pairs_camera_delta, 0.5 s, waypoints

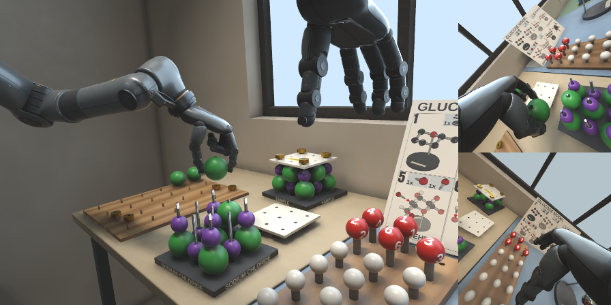R 129 -51 377, 8 98 20, 80 -18 57, 96, tips 17 -13 122, 29 106 123, 6 107 125, -18 107 121. L -27 28 703, 7 98 20, -99 9 -8, 28, tips 16 -15 124, 26 -74 125, 6 -45 63, -14 -42 56. Base. Camera 329, -8 -98 -20

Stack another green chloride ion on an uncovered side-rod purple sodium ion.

R: position x=-1 y=+0 z=+0 | L: position x=+19 y=+7 z=-116 rotation rx=+0.1 ry=+0.7 rz=+0.4 grip=-14 thumb thumb_x=+4 thumb_y=-17 thumb_z=-3 index index_x=-1 index_y=+16 index_z=-3 middle middle_x=+0 middle_y=+0 middle_z=+0 ring ring_x=+0 ring_y=+0 ring_z=+0 | base forward=+0 left=+0 turn_left=+0.0
